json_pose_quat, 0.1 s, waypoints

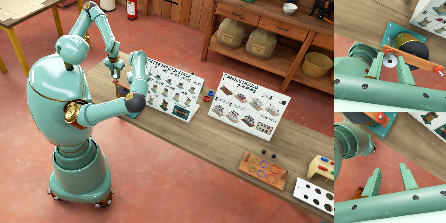R 426 -104 289, 0 0 -100, 100 -9 0, 40. L 347 109 240, 2 1 -100, 74 -68 1, 29. Base. Camera 120 -1131 1290, 29 61 -74, 93 -37 7
{"right": {"position": [0.426, -0.104, 0.289], "rotation": [0.002, 0.740, 0.673, 0.000], "gripper": 0.040}, "left": {"position": [0.347, 0.109, 0.240], "rotation": [0.001, -0.915, -0.403, -0.009], "gripper": 0.029}, "base": [0.000, 0.000, 0.000]}

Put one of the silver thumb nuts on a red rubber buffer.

{"right": {"position": [0.427, -0.103, 0.289], "rotation": [0.002, 0.739, 0.674, 0.000]}, "left": {"position": [0.345, 0.108, 0.227], "rotation": [0.001, -0.916, -0.401, -0.005], "gripper": 0.019}}
